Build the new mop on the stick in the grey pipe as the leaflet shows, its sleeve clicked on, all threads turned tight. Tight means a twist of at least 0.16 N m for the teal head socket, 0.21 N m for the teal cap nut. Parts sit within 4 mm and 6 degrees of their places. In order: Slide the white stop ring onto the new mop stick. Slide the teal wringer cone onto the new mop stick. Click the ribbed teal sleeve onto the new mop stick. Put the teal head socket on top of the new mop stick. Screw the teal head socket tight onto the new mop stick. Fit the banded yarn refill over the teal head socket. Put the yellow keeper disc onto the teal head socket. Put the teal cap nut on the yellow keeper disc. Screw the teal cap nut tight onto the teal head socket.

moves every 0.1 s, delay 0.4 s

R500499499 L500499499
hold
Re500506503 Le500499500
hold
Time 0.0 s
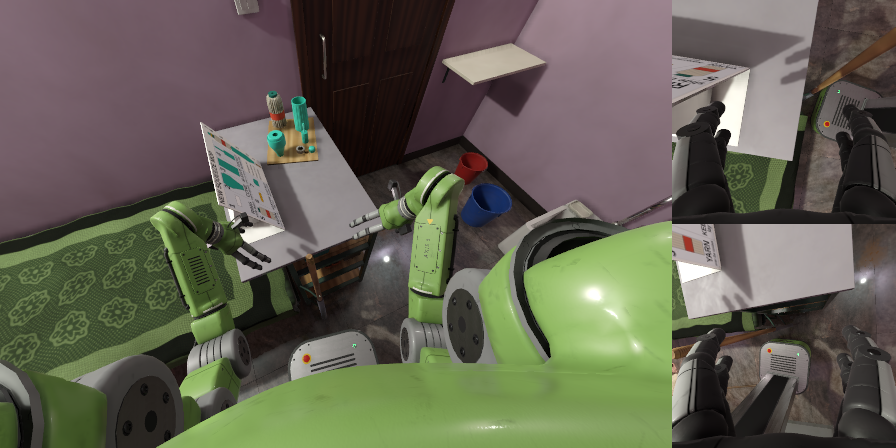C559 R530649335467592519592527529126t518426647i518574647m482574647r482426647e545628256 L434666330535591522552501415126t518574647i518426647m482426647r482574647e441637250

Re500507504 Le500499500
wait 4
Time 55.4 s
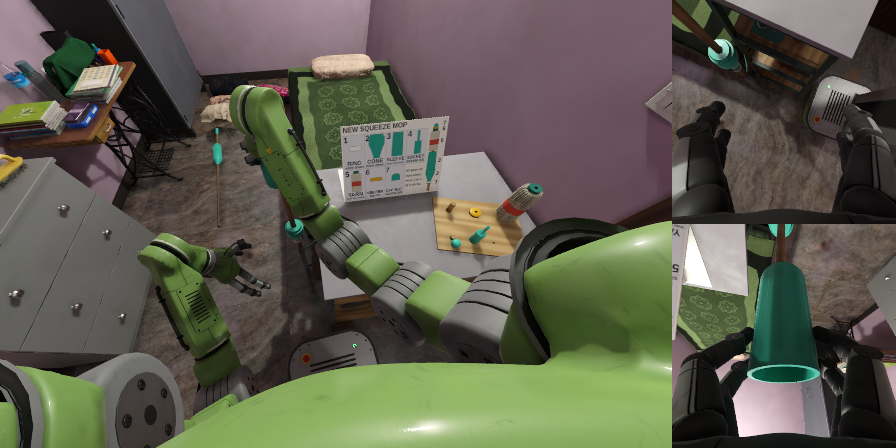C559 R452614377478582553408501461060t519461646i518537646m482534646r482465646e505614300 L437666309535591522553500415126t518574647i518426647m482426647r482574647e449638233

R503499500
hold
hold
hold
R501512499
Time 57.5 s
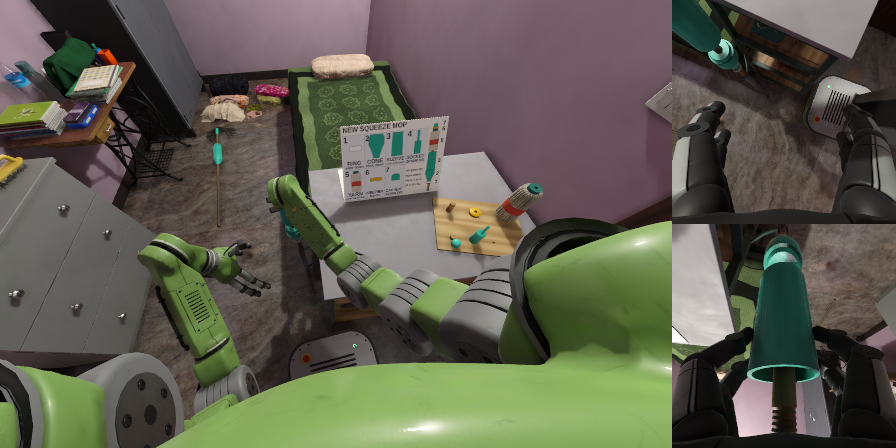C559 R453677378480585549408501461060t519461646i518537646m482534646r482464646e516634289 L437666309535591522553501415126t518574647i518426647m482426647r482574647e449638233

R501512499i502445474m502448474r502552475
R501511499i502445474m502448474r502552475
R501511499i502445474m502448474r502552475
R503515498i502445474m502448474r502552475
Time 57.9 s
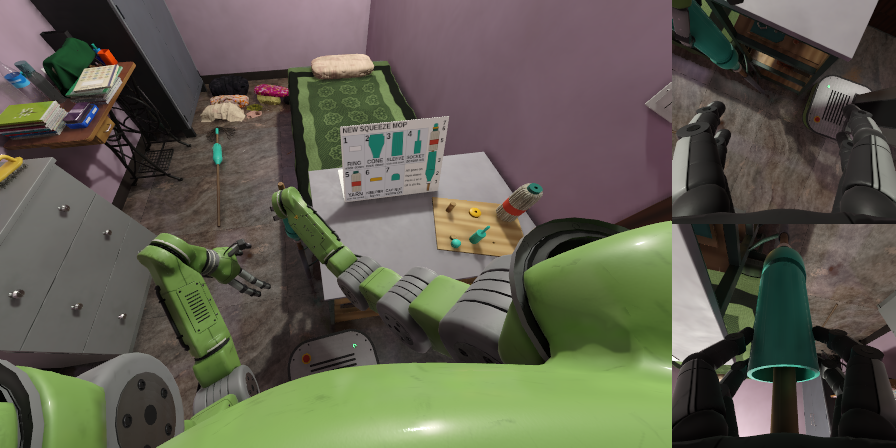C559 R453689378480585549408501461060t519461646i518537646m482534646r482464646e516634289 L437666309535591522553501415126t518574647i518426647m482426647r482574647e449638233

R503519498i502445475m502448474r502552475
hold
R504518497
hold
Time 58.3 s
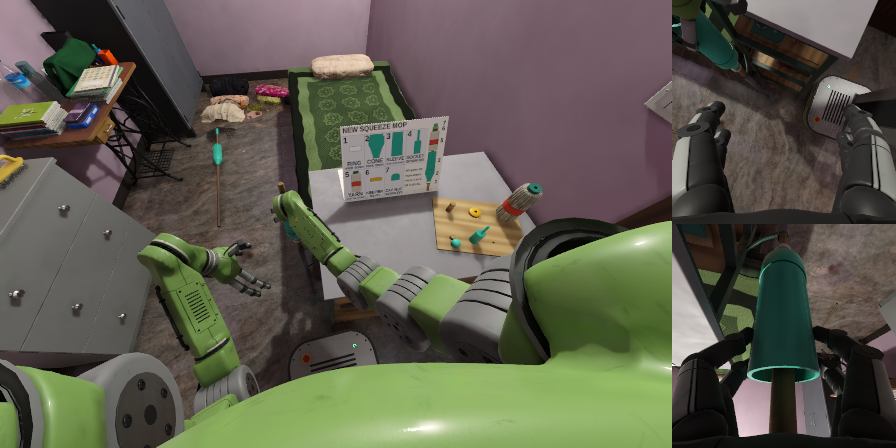C559 R453692379480584550408501461060t519461646i518538646m482534646r482464646e516634290 L437666309535591522552501415126t518574647i518426647m482426647r482574647e449638233

hold
R504513497498500499500 L488505503501502506500t500494500i500506500m500506500r500494500
R504509496 L474511505502503513500t500489500i500511500m500511500r500489500
R503504497 L459516508504505521500t500488500i500512500m500512500r500488500
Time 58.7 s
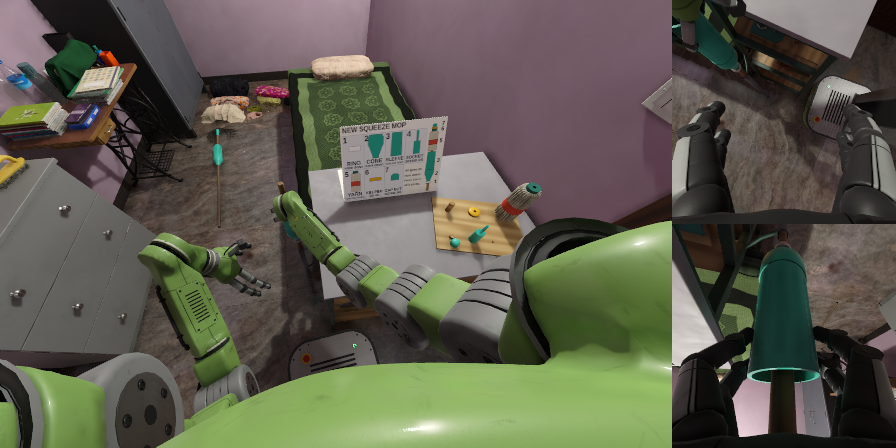C559 R452692380479584551408501461060t519461646i518538646m482534646r482464646e515634291 L437666310535591523552501415126t518574647i518426647m482426647r482574647e449639234

R503501498t500530491i500456484m500458483r500542484 L449518510504507526500t500491500i500511500m500511500r500489500
R502500499t500511498i500484497m500484497r500516497 L443514509503507530500t500494500i500511500m500511500r500489500
Rt500499500i500500501m500500501r500500501 L441508505501505531500t500495500i500511500m500511500r500489500
R502500498i500501500m500501500r500499500 L440501498498502532500t500495500i500511500m500511500r500489500
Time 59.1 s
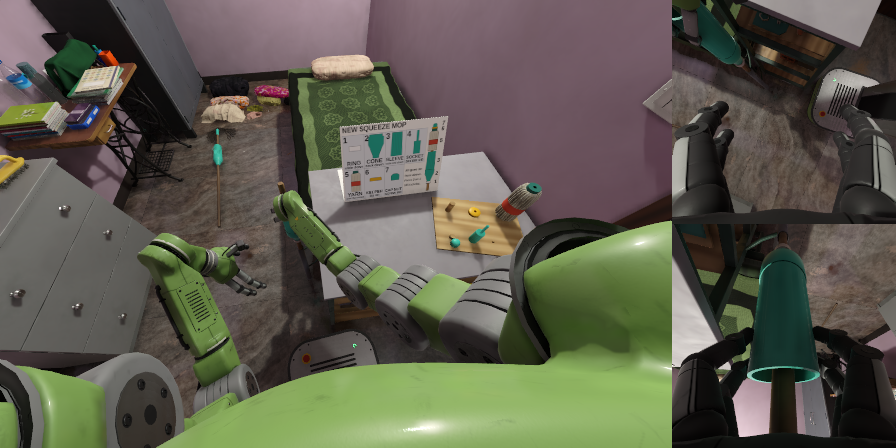C559 R452692380479584550408501461060t519461646i518538646m482534646r482465646e515634291 L432668311528593523550506414120t518568647i518432647m482432647r482568647e448639234

Rt500499500i500501500m500501500r500499500 L439495492495500532500t500493500i500511500m500511500r500489500
R502500498t500498500i500501500m500501500r500499500 L440489488493499533500t500492500i500511500m500511500r500489500
Rt500495500i500504500m500506500r500494500 L441484488492499533500t500492500i500511500m500511500r500489500
Rt499488500i500511500m500515500r500487500 L444477488491500534500t500492500i500512500m500512500r500488500
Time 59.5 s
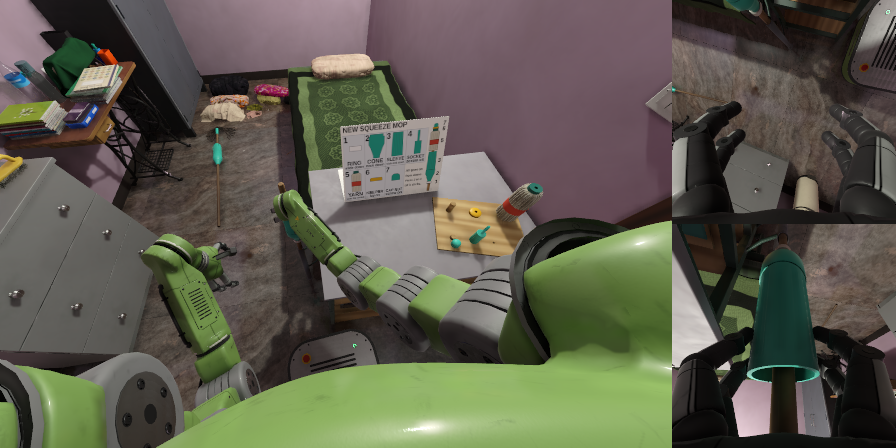C559 R453691378480585549408501461063t519460646i518539646m482535646r482463646e516634289 L409674313494596526536526410096t518558647i518446647m482446647r482554647e448641234

R502497498t499490501i500512500m500515500r500486500 L447471488490501534500t500491500i500510500m500510500r500490500
R504487492t499495500i500508500m500510500r500491500 L451463489488503536500t500491500i500505500m500505500r500495500
R507475485t500506500i500495500m500495500r500505500 L456457492487504536500t500490500i500504500m500504500r500496500
R513462479500499499500t500513500i500487500m500488500r500512500 L462451495485505537500t500497500i500506499m500506499r500494499
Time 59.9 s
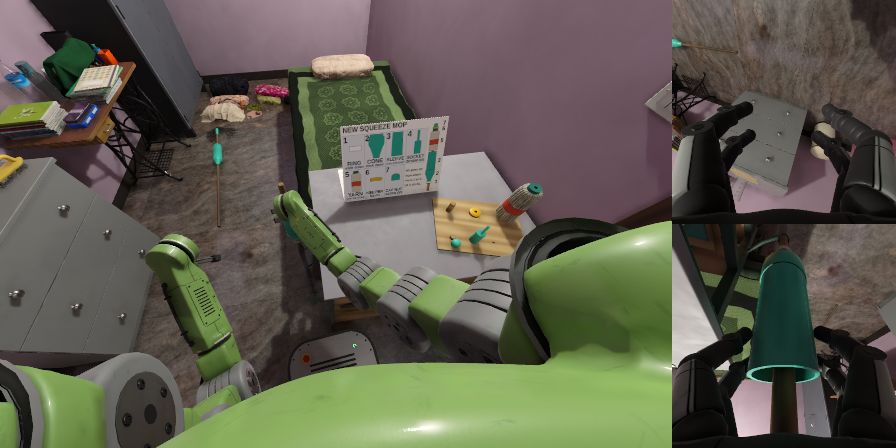C559 R453692378480585549408501461068t519457646i518541646m482538646r482460646e516634289 L383671310453586518523531408074t518549647i518459647m482459647r482541647e448642235

R521457476500496498500t500514500m500488500r500512500 L466447497483505537500t500485497i500525493m500525493r500475493
R537463481500491494500i500488500m500488500r500512500 L477445504481507537500t500496500i500500499m500500499r500500499
R553474490499485490500t500504500i500488500m500488500r500512500 L487443512479509536500t500497500i500494501m500494501r500506501
R563482497499481487500t500506500i500488500m500488500r500512500 L497445519478511535500
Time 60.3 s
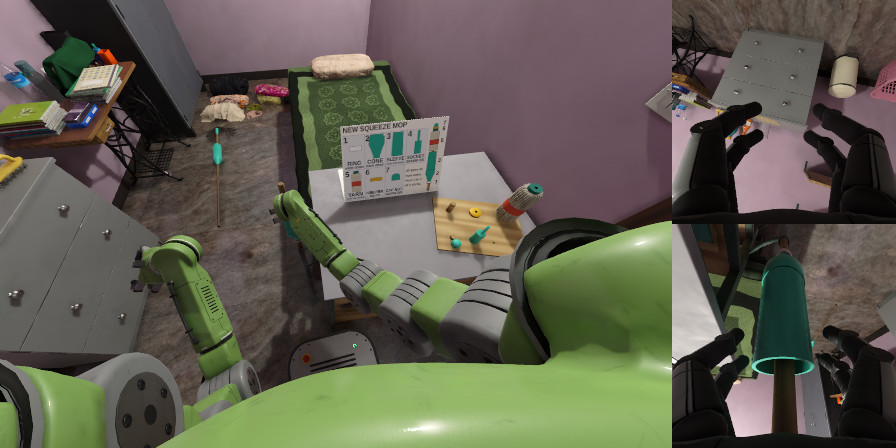C559 R454689376480585549408501461088t518448646i518552646m482552647r482448647e518636286 L364659306422562510508524403056t518539647i518467647m482467647r482533647e448642235

R566486500499479486500t500511500i500495500m500495500r500506500 L503449522477511533500
R567488500498478486500i500495500m500495500r500505500 L508456526476510532500
R567488500498478487500t500504500m500496500r500504500 L512461528476508531500
R567488500499478487500t500502500i500495499m500494499r500506499 L516472529477509526500
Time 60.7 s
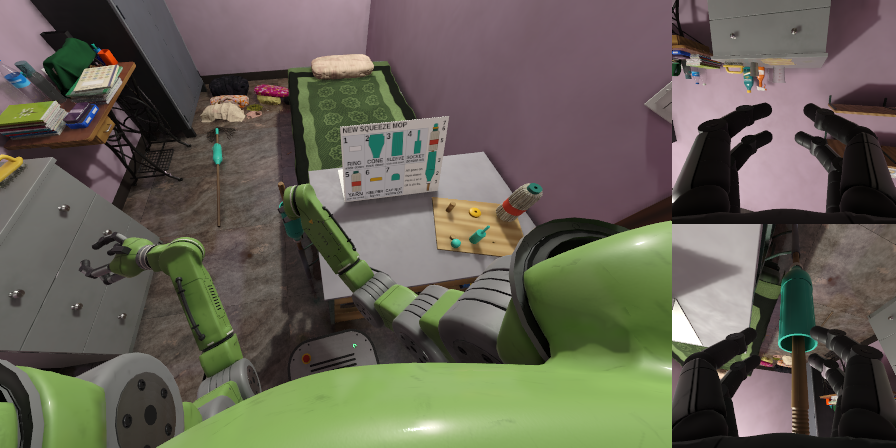C559 R468673368481586547414508450057t518463646i518535646m482535647r482464647e526639280 L350634307401514509490496401039t518530646i518475645m482475645r482525645e448643236

R567488500499477487500t500511497i500483495m500483495r500518495 L518482529477509520500
R567487500498477488500t500503499i500496499m500496499r500504499 L519487528478508519500
R567488500497477489500t500499501i500503501m500504501r500496501 L519489528480507520500
R567489500497477489500 L519494527480505521500
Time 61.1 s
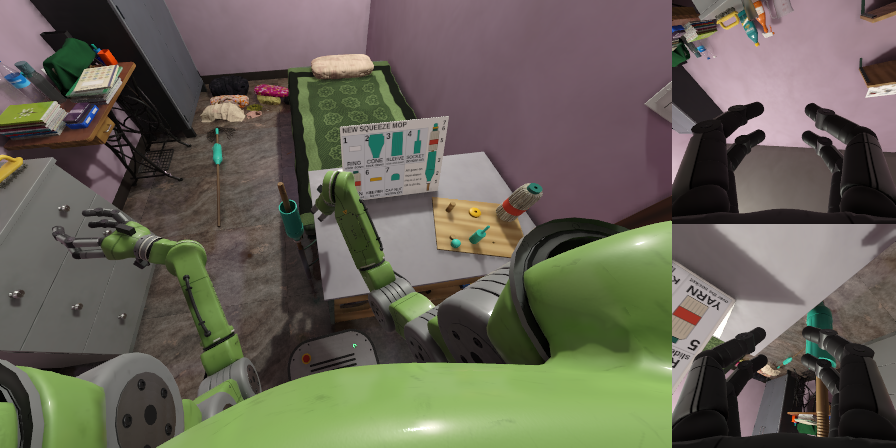C559 R494667368483590540435520427039t518473646i518528646m482528647r482472647e535640278 L352614318406476524488458410045t518531647i518469646m482469646r482531646e447644236

R567488500498477489500 L519497525479504521500
R567488500498477489500 L520500523479502522500
R567488500497476490500 L519502521480500523500
R567488500497476491500 L519503519480498525500
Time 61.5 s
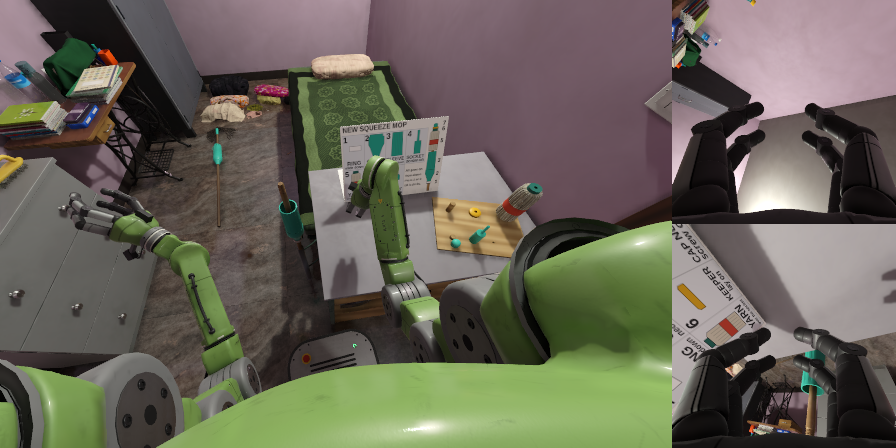C559 R518663368485593534461526412024t518478645i518519644m482518644r482482644e541638279 L359608329417463541493433426045t518531647i518469646m482469646r482531646e447644237

R567488500497476491500 L520505517481497526500
R566489498497476491500 L520507516481497525500
R566490497496476492500 L521510517482498524500
R566494494496476493500 L521512518482499524500
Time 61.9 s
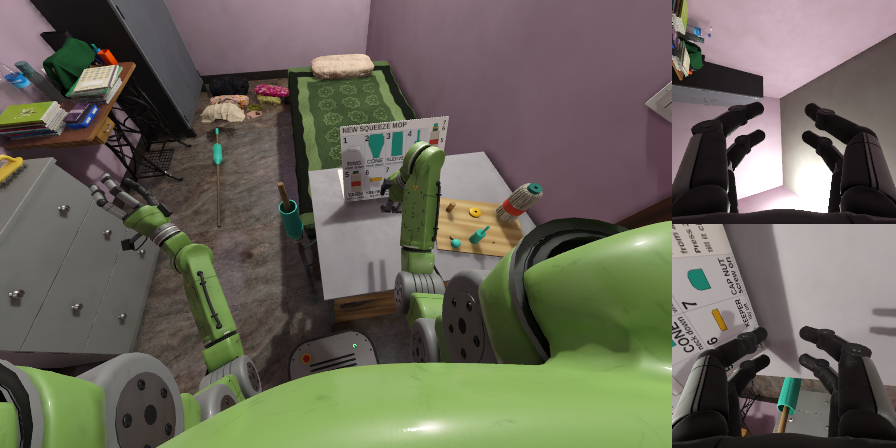C559 R548658368489596526501526403035t518474647i518525646m482526646r482474646e548633283 L368607341433453558518414452045t518531647i518469646m482469646r482531646e446645237

R566499492496475493500 L522516518482499524500
R564505487496474493500 L522518517482499525500
R563509484496474493500 L524519517483500525500
R561513481496475494500 L525519516485502524500
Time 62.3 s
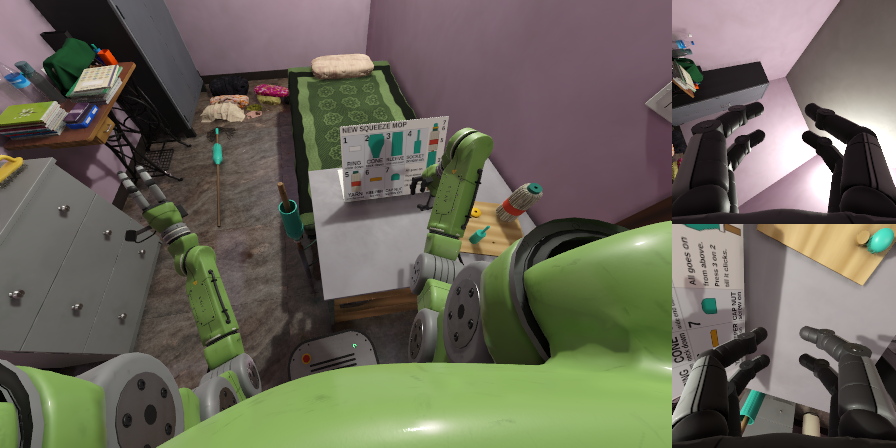C559 R575654367492598518535520408035t518474647i518525646m482526646r482474646e557624289 L376610349448450569550416477045t518531647i518469646m482469646r482531646e446646238

R559516479496475495500 L527519514487504523500
R556518478496476496500 L528518512490506522500
R553518479496478496500 L529518510491507521500
R542514483497482496500 L530520509492508520500
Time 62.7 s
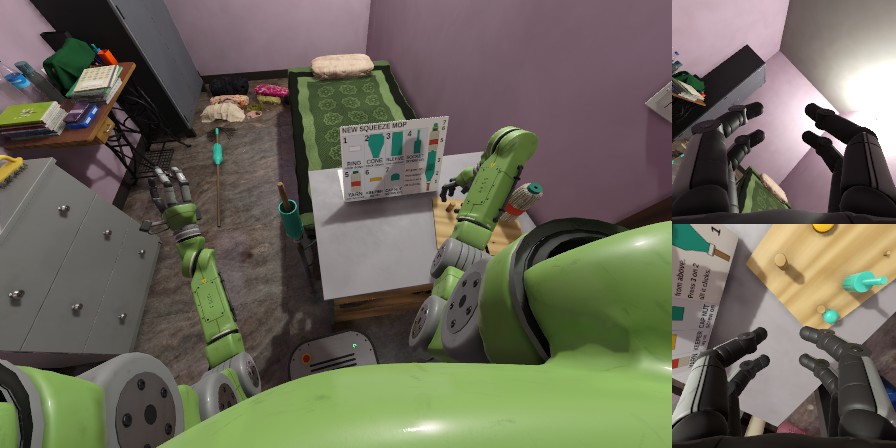C559 R598655363495599511563511423035t518474647i518525646m482526646r482474646e567617293 L384617356462452579573432495045t518531647i518469646m482469646r482531646e445646239

R529510488498487497500 L531523508491509520500
R514505494499493498500 L531528507490510519500
R504501497 L531532506489511519500
L532537504488512519500
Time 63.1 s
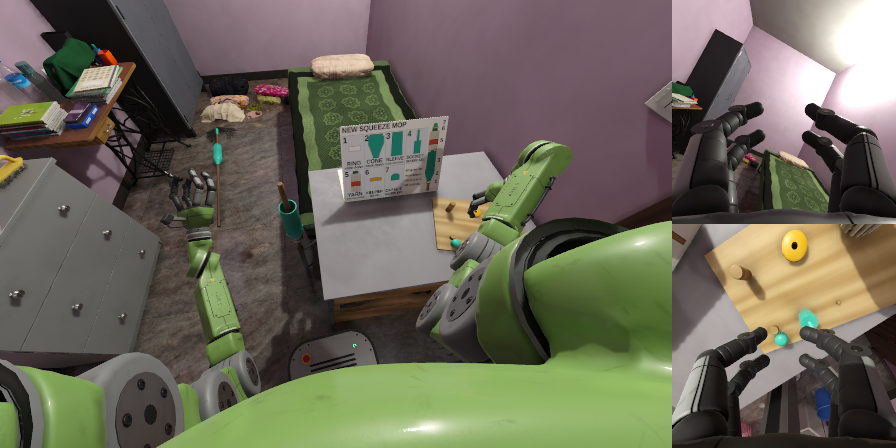C559 R625663354498600502588503452035t518474647i518525646m482526646r482474646e577614294 L397626363483458589592462499045t518531647i518469646m482469646r482531646e445646239

L533542502487513519500
L533547499486514518500
L532550496485515517500
L531550492485516515500
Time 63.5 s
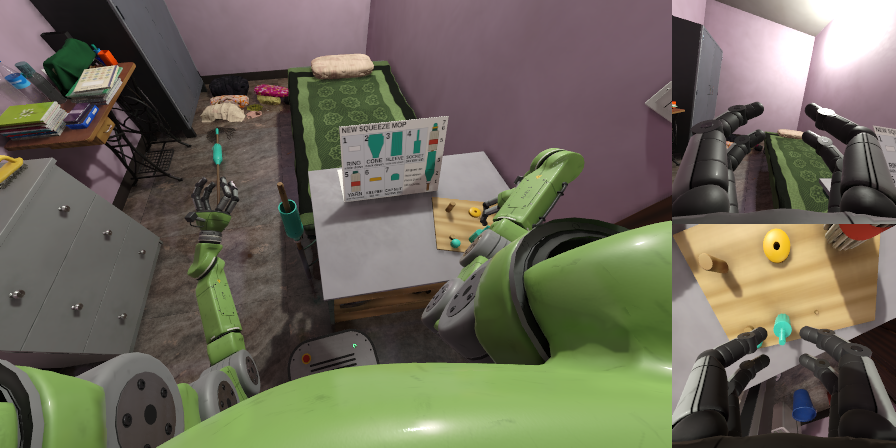C559 R633666351500600500593500463035t518474647i518526646m482526646r482474646e581613294 L411637366505469595599487491045t518531647i518469646m482469646r482531646e444646240

L531547489486516510500
L535535491490517499500
L539520499493516489500
L536507515496511489500
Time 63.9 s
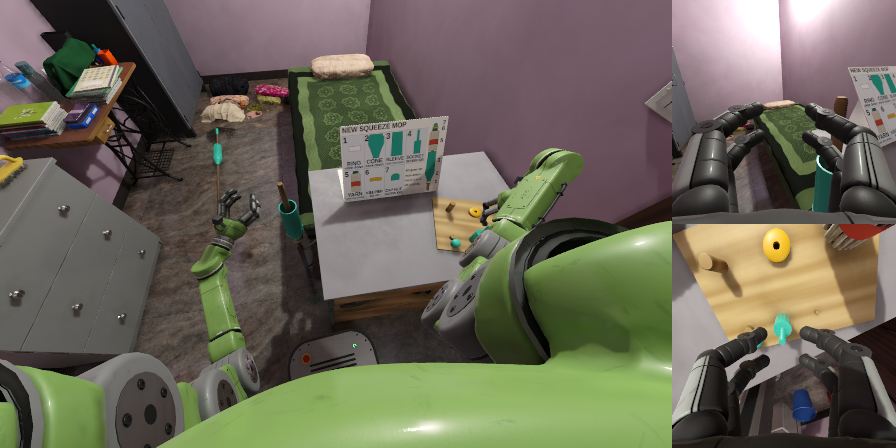C559 R633666351501600500593500463035t518474647i518526646m482526646r482474646e581613294 L425657367528491596596509473045t518531647i518469646m482469646r482531646e444646241

L530501529499505494500
L522499532
L516499525
L508499513
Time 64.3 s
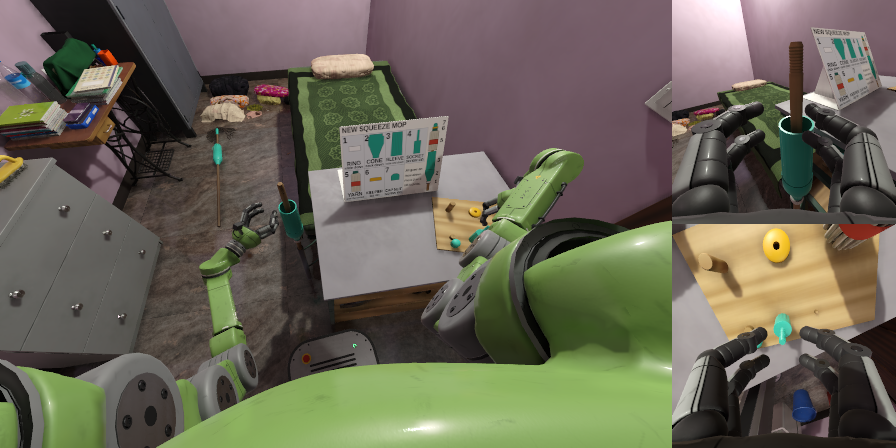C559 R633666351501600500593500463035t518474647i518526646m482526646r482474646e581613294 L441672364549505587587505451045t518531647i518469646m482469646r482531646e443645244

hold
L499499499
hold
hold
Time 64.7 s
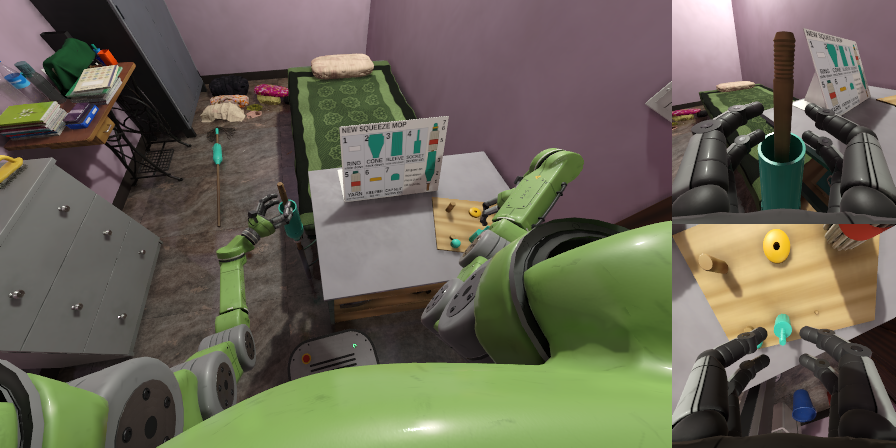C559 R633666350501600500593500463035t518474647i518526646m482526646r482474646e581613294 L451673375553503585585500447045t518531647i518469646m482469646r482531646e441644254

hold
R498499499
R497499499
hold
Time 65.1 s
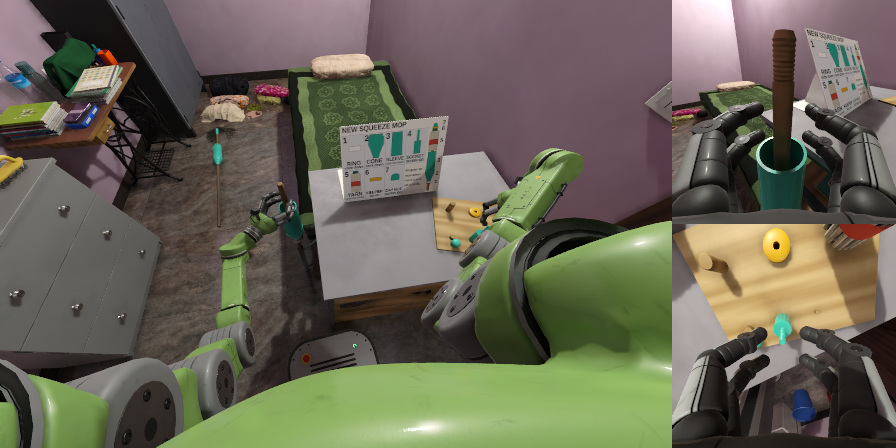C559 R633666350501600500593500463035t518474647i518526646m482526646r482474646e581613294 L452673377553503585585500447045t518531647i518469646m482469646r482531646e441643255

hold
hold
R499510498
R499522497
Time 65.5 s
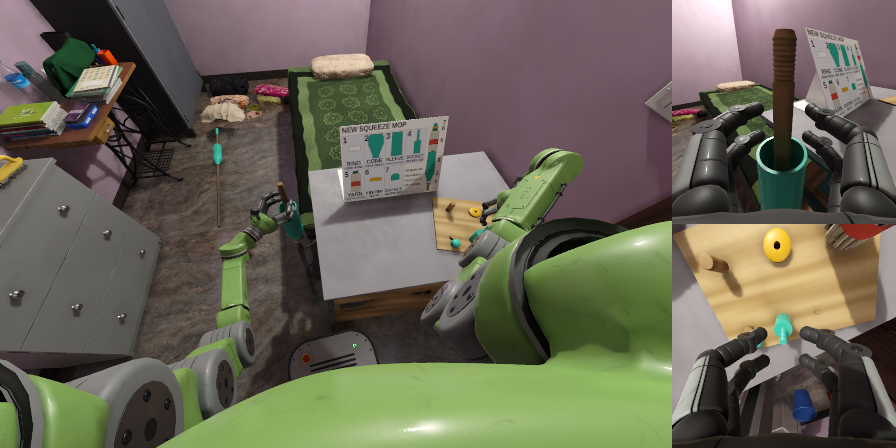C559 R633666350501600500593500463035t518474647i518526646m482526646r482474646e580613294 L452673377553503585585500447045t518531647i518469646m482469646r482531646e441643255

R499530496
R499529497
R499527498
R499525499t500503499i500498500m500498500r500502500
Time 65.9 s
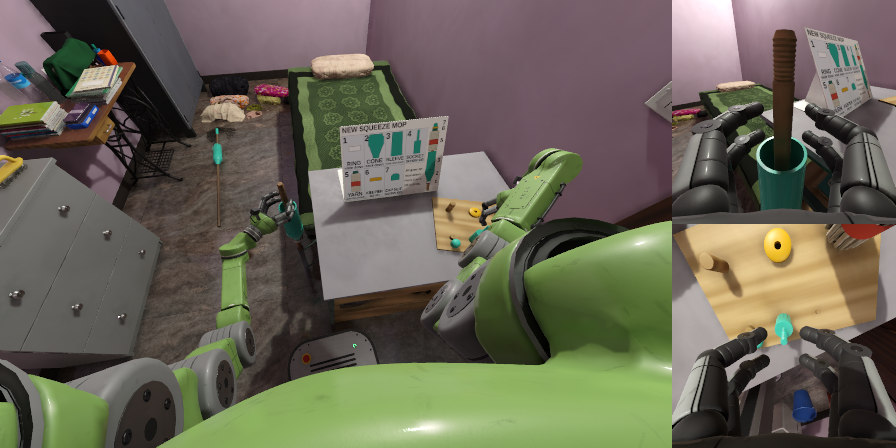C559 R633667351501600500593500463035t518474647i518526646m482526646r482474646e580614294 L452673377553503585585500447045t518531647i518469646m482469646r482531646e441643255

R499522499t500505499i500496500m500496500r500505500
R499519499t500505500m500496500
R499511499t500504500i500496500m500496500r500504500
Rt500504500i500496500m500496500r500504500
